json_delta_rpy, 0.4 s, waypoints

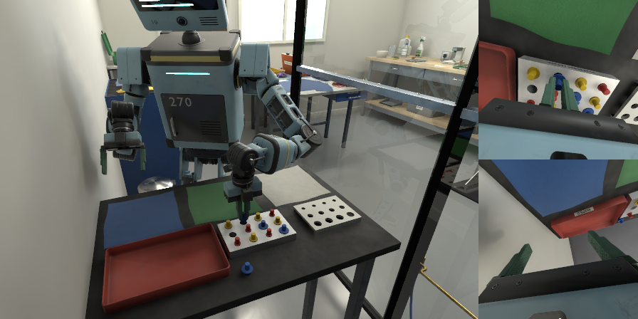R 432 -141 194, 63 22 -75, -34 94 -1, 110. L 445 258 64, -1 0 -100, -50 87 1, 13. Base. Camera 1164 374 629, -88 -15 -45, -17 99 -2

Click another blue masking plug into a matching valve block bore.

{"left": {"position": {"x": 0.6, "y": 0.6, "z": -7.6}, "rotation": {"roll": 0.0, "pitch": 0.0, "yaw": 0.5}, "grip": 0.08}}
